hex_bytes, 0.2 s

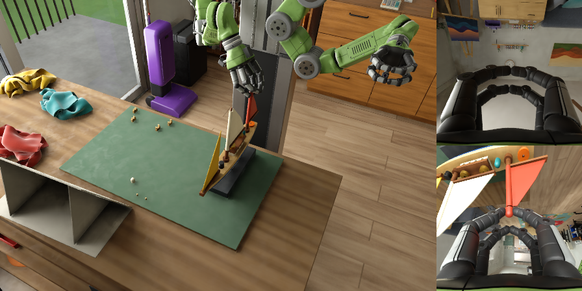R 122 648 937, 44 78 -43, 64 6 76, 8, tips 19 -12 147, 18 12 147, -18 6 145, -18 -5 145. L 446 495 781, -45 8 -89, 89 1 -45, 0, tips 18 9 130, 18 -4 130, -18 -6 130, -18 7 130. Base. Camera 935, 1 69 72, 100 -1 0

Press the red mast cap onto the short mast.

8267F78097E17EB809FFF800800800800800800800800800800800800800800800800800800FFA800800800800800800800800800800800800800800800
